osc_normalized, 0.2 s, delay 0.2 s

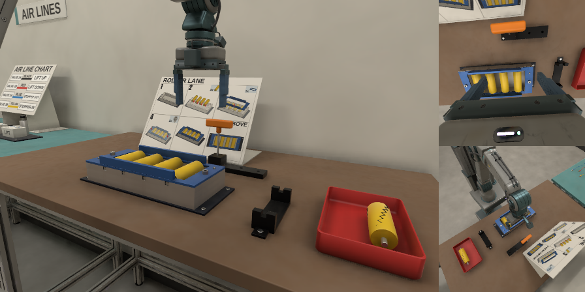R 551 -66 200, 0 0 -100, -6 -100 0, 110. Base. Camera -3 -352 239, 90 38 -24, 39 -92 2

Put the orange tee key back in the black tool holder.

done
